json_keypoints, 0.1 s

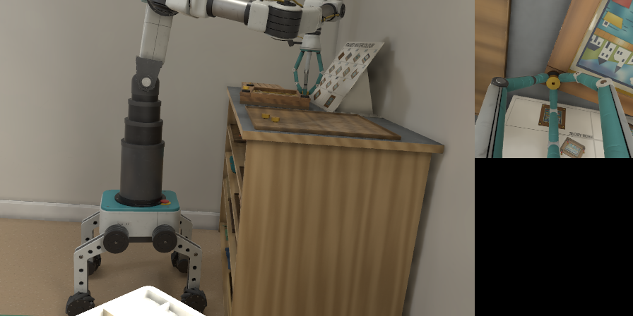R 579 -135 868, 0 0 -100, 43 90 0, 20, tips 0 -17 200, 14 8 199, -14 8 200. Base. Camera -67 -1784 1016, 23 94 -23, 97 -22 8
{"arm": {"points": [579.3, -134.9, 988.3, 570.3, -152.9, 868.3, 587.6, -116.9, 868.3], "thumb": [0.0, -16.9, 199.8], "index": [13.8, 8.0, 199.2], "middle": [-14.5, 7.6, 199.6]}, "base": [0.0, 0.0, 0.000]}

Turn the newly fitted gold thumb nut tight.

{"arm": {"points": [577.7, -134.4, 990.0, 579.6, -156.1, 870.2, 576.5, -114.2, 869.9], "thumb": [0.0, -17.2, 199.6], "index": [14.6, 8.2, 199.0], "middle": [-14.9, 8.2, 199.4]}, "base": [0.1, 0.1, 0.000]}
